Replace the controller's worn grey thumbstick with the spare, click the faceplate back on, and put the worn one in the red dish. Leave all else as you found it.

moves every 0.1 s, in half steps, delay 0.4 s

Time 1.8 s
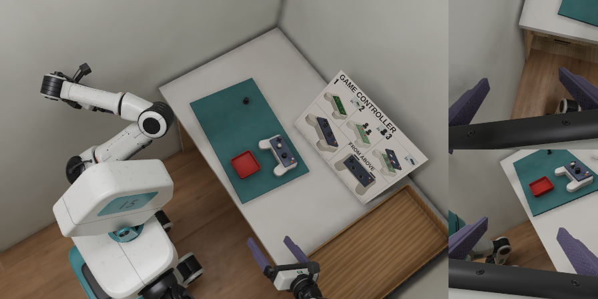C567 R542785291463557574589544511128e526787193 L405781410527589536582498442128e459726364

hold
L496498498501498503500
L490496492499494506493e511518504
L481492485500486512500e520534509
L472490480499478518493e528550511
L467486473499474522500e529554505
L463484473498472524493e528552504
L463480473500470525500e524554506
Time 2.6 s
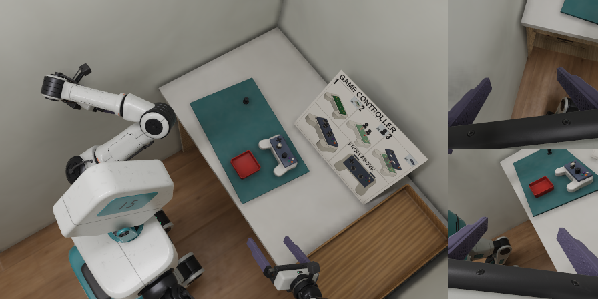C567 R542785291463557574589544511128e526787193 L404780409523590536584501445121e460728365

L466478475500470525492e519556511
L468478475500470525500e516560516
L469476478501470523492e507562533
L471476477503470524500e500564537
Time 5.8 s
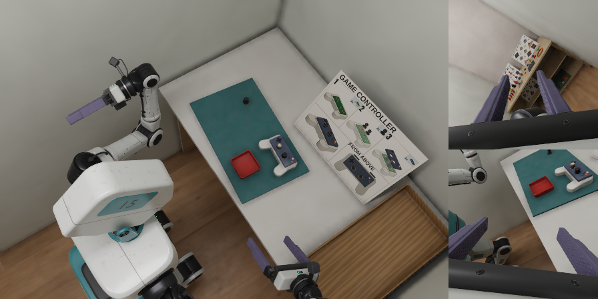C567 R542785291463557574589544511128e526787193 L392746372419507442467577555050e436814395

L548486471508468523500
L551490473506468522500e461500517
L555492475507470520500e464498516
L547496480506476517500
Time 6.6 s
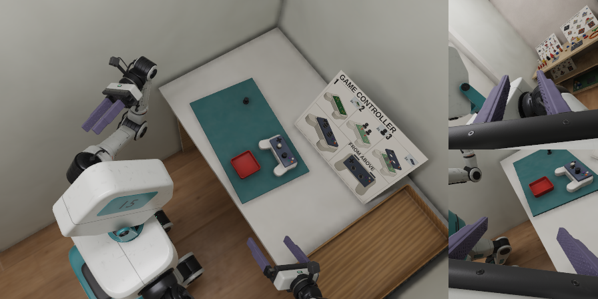C567 R542785291463557574589544511128e526787193 L411740361452494413424553538050e422814402

hold
hold
B505500503
B517500511
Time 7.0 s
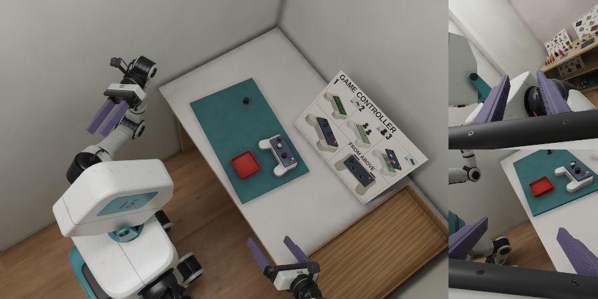C567 R542785291463557574589544511128e526787193 L414740360456493411421551535050e421814403

B528500518
B530501520
B520501513
hold
hold
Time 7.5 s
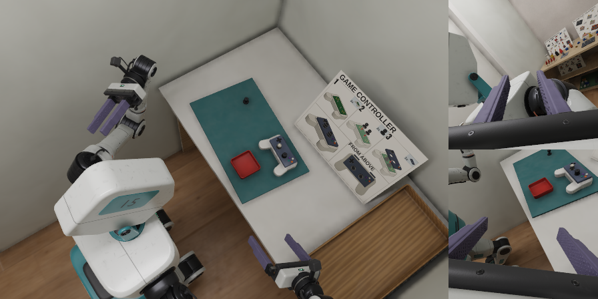C567 R544785294462557573589544512128e529787196 L414740361457494410421551534050e422814404

hold
hold
hold
hold
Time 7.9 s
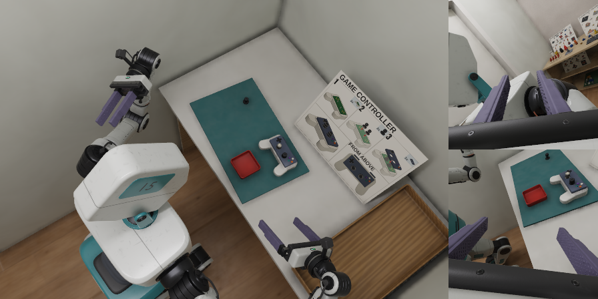C567 R550785305459557571588544516128e540787206 L419740367461493408420551531050e424814410

R501502506 L512506496500496500500
R504504517499498497494 L527514491501490503496
R508506529499496494500 L550526484501480506500
R509508539500496493488 L572538479502472508491
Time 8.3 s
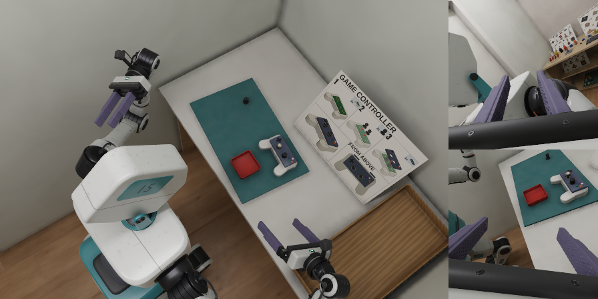C567 R550785305459557572589544515128e539787205 L419740366461493408420551531050e424814409

R510510549501494491500 L589546475501468510500
R511512554499494490494 L597548476503466511489
R514512558499494490500 L601550481504464512500
R514512558500494488494 L604552484506462513495
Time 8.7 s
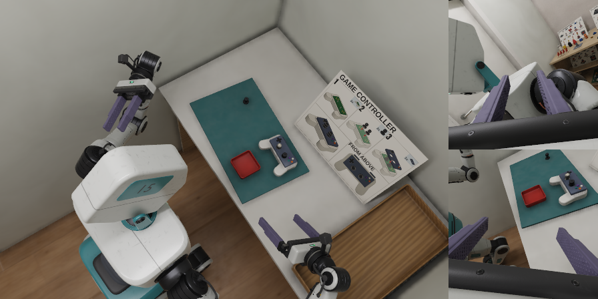C567 R551786310460559570590541517116e543789211 L429745363473493404415548520046e422818407

R514514558500494488500 L605552490508462514500
R514512558500494488494 L605550494508464514494
R514512558500494488500 L604550499509464515500
R514514558499494490494 L606548504509464515495
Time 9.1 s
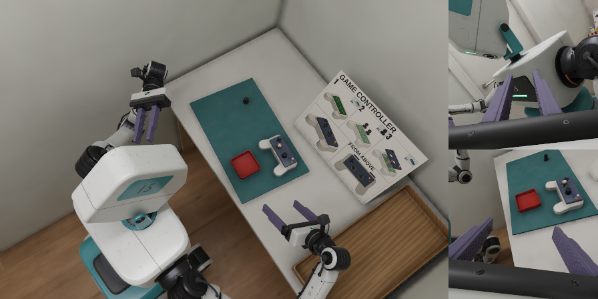C567 R554789321460562568591535522104e549792222 L448755359496493400409541501030e419823404

R514514558499494490500 L604548510508466517500
R514512558500494488494 L602548514510466518495
R515512556500494488500 L600546517512466519500
R513512555500494488495 L598544523512466519495
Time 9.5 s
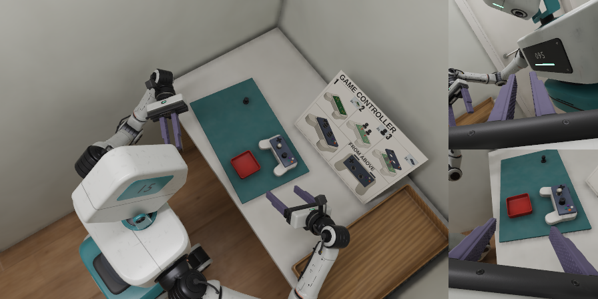C567 R557792334462565566592527526092e553793235 L471766358522500403407531479019e417826401

R513512555500494488500 L597542530511468521500
R513510555501496491494 L594540530511468521500
R512512552501496491500 L590540532512468522500
R511512551499494490496 L588538536512468522491
